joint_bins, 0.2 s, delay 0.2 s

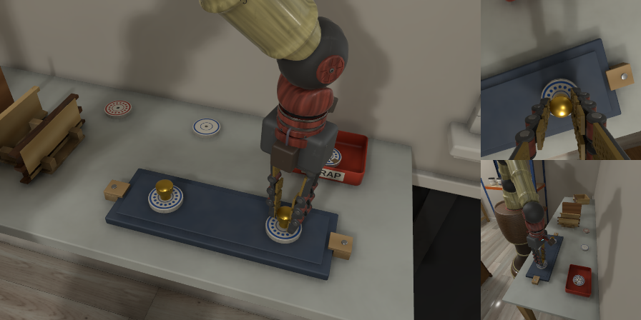R joints 16 31 25 79 0 46 148, 656 -179 66, 0 0 -100, 28 -96 0, 27. Torso joints 249. Camera 296 -459 585, 50 54 -68, 76 -65 3

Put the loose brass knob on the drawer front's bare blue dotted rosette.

128 128 128 128 128 128 132 82 128
